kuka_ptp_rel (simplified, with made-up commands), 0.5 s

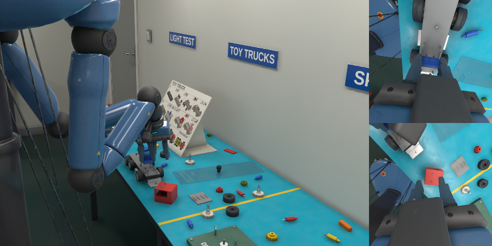R joints 0 -16 143 0 -113 -34, 347 -215 161, 24 0 -97, 54 -83 13, 36. L joints -38 19 88 0 -108 97, 447 -75 81, 0 0 -100, 86 -52 0, 37. Torso joints 671. Base. Camera -597 -952 668, 79 53 -31, 56 -83 1

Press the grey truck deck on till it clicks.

L: PTP_REL {A1 -0.13, A2 -0.41, A3 -2.23, A4 -0.01, A5 2.64, A6 0.13}
L: GRIP(0.4)
